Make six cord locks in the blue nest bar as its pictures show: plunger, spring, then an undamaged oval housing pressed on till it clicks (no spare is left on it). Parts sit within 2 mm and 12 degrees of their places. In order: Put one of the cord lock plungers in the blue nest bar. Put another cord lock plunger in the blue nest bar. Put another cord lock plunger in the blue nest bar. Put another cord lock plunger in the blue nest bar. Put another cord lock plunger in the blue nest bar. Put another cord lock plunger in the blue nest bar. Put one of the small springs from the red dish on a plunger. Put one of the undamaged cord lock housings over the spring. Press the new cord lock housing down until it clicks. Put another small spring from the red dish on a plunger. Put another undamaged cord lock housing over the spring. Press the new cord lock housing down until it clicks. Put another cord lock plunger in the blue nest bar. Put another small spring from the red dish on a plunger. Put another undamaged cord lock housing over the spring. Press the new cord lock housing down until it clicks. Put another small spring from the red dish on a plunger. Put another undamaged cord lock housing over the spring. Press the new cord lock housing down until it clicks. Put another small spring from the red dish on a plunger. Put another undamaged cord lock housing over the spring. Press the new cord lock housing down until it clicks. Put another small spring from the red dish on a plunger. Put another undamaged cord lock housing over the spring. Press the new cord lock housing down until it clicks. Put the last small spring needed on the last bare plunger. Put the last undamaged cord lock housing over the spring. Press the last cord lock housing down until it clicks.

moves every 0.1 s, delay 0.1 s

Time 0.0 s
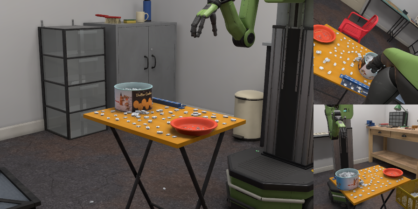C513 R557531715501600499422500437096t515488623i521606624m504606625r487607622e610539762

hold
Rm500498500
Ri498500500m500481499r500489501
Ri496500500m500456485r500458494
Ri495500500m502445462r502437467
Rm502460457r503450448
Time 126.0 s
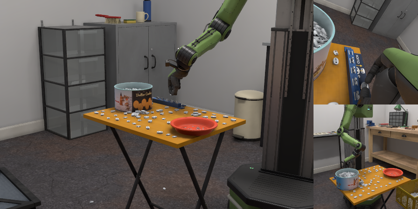C513 R518598693492600499475499597004t518533607i518559609m506544570r490541562e573525723

R485496509500484500500
R484496510500483501500
R483497510500482501500
R484498510501482501500
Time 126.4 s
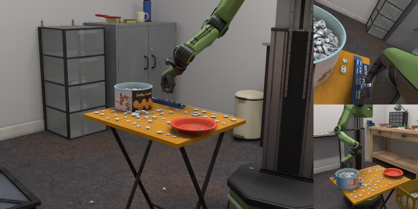C513 R511596697492600497454499589004t518533607i518559609m506544570r490541562e571522730

R485499510501482501500
R485499509501483501500
R485499508501483501500
R486500508501483501500
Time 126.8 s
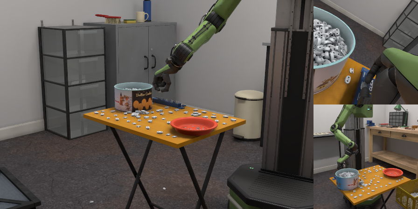C513 R505596701492600496432497574004t518533607i518559609m506544570r490541562e569517737

R486500509501483501500
R488500508501484501500
R488499508501484501500
R488499507501484501500
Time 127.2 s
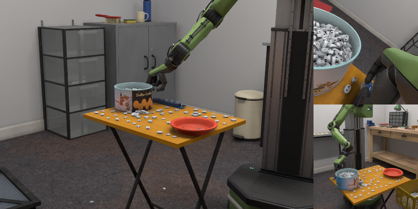C513 R499596705492600496416496555004t518533607i518559609m506544570r490541562e567513742

R489500507501485501500
R490500506501485501500
R490500507501485501500
R490499507501486501500
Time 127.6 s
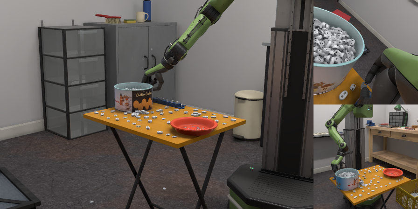C513 R494596708492600496406494534004t518533607i518559609m506544570r490541562e565508746

R491499507501486501500
R491499506501486501500
R491499506502486501500
R492499506502486501500
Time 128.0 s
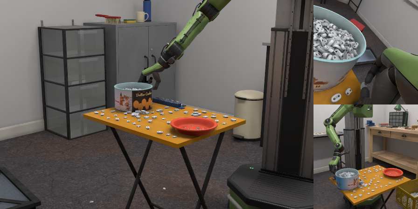C513 R490596711491600496401492513004t518533607i518559609m506544570r490541562e563505749

R493499506501486501500
R493498506501486502500
R493499506501487502500
R493499505501487502500
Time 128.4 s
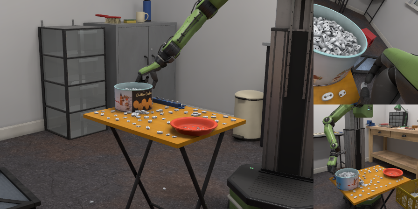C513 R487596713490599496401490492004t518533607i518559608m506544570r490541562e561502750

R494498504501486502500
R494497504501486503500
R495497505501487503500
R495497504502487503500
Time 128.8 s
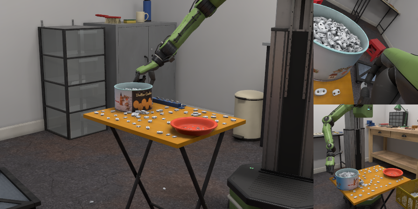C513 R484595715488599496405487472004t518533607i518559609m506544570r490541562e560500751

R496498504502486504500
R496497503501486504500
R497496503501486504500
R497496502501486505500
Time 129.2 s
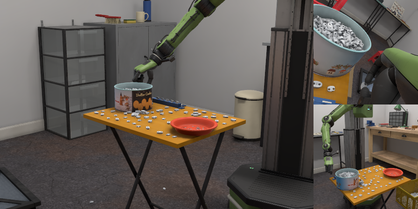C513 R482594717484599495413484453004t518533607i518559608m506544570r490541562e559499751

R498496502501486505500
R499496501501486506500
R499496501501486506500
R500496500500486507500
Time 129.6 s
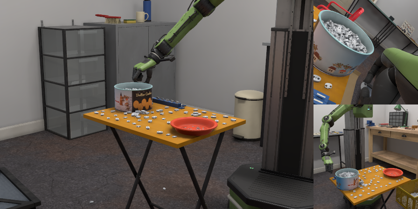C513 R481592718478597493426479436004t518533607i518559608m506544570r490541562e558499750

R500495500500486507500
R501495499501486508500
R501494498501486509500
R502494498500486509500
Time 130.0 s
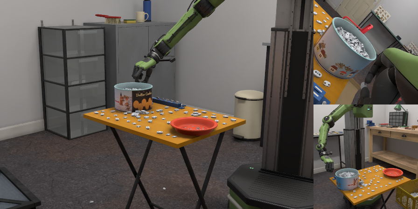C513 R481590718469594489444472422004t518533607i518559608m506544570r490541562e558500749

R503494498500486510500
R503494498500486511500
R503494497500487511500
R504494497500488511500
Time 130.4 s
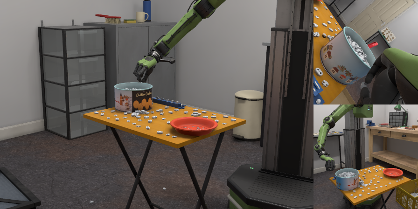C513 R481587716458589482466466412004t518533606i518559608m506544570r490541562e558502747

R505493497500488511500
R505492498500488512500
R505492498500488512500
R505492497500488512500
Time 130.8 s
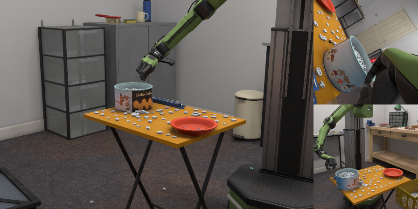C513 R482584715448581473489462408004t518533606i518559608m506544570r490541562e558503746

R506491497500489513500
R506491498500489513500
R506490498499489513500
R507490498499489513500
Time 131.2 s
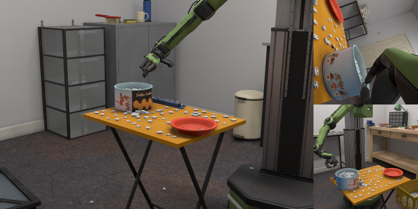C513 R484580714439571464512463408004t518533606i518559608m506544570r490541562e558504746

R507490498499490514500
R507489499499490514500
R507489498499490514500
R507489499499490514500
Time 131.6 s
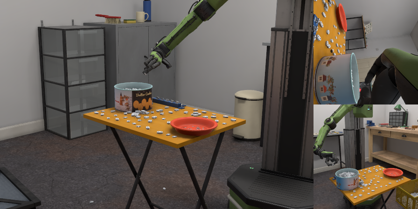C513 R487575712432557453533466412004t518533606i518559608m506544570r490541562e558504745

R508488499498491514500
R508487499498491515500
R508487498498491515500
R508487499498491515500
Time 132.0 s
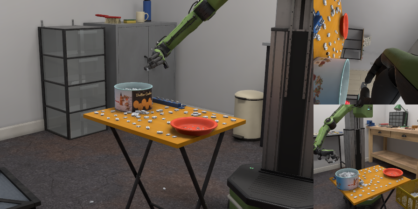C513 R490570712429541443551474418004t518533606i518559608m506544570r490541562e558504745

R508487500498492515500
R508486500498492515500
R508486500498492515500
R508487500498493513500
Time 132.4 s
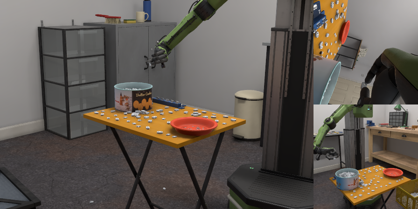C513 R493564711429523433565485426004t518533606i518559608m506544570r490541562e558503746

R507489500498494511500
R505491500498495509500
R503494500499497506500
R502497500499498503500
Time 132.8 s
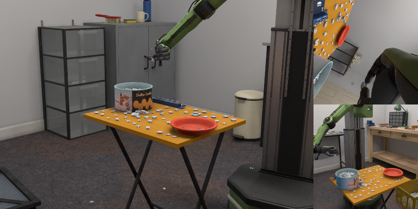C513 R496558711433510427573495432004t518533606i518559608m506544570r490541562e558502747

hold
R500500500500500500500
hold
hold
R500503499e500503500
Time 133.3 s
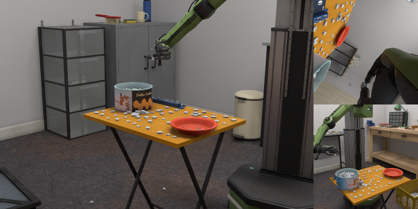C513 R496558711434508426574497433004t518533606i518559608m506544570r490541562e558502747

R501509499e500509500
R500515500e500515500
R500521501e500520500
R499526500e501523500
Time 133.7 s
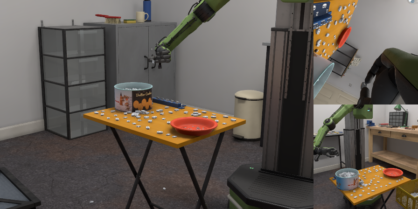C513 R497562711434508426574497433004t518533606i518559608m506544570r490541562e558506747

R500529500e502525500
R500527500e501524500
R499525500e501523500
R499523500e500522500
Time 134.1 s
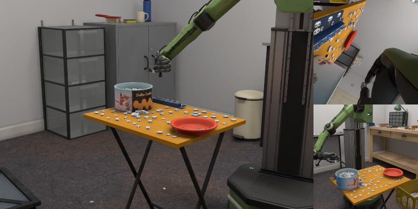C513 R497574711433508426574497432004t518533606i518559608m506544570r490541562e559516747

R499524500e500523500
R499524501e500522500
R499524501e500523500
R499524500e500522500
